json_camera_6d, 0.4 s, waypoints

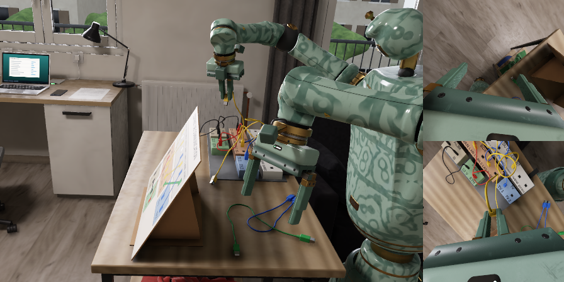R 50 -152 1226, 7 81 58, 91 19 -37, 14. L 108 114 682, -25 95 19, -62 -31 73, 110. Base. Camera 582, 6 -93 -36
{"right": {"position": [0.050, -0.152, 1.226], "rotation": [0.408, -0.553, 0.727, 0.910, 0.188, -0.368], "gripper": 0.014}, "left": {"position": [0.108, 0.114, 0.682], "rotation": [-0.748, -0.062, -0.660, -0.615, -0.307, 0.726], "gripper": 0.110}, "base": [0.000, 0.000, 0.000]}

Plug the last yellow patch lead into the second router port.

{"right": {"position": [0.067, -0.138, 1.344], "rotation": [0.706, -0.557, 0.437, 0.659, 0.291, -0.693], "gripper": 0.000}, "left": {"position": [0.108, 0.114, 0.682], "rotation": [-0.748, -0.063, -0.660, -0.615, -0.306, 0.726], "gripper": 0.110}, "base": [0.000, 0.000, 0.000]}
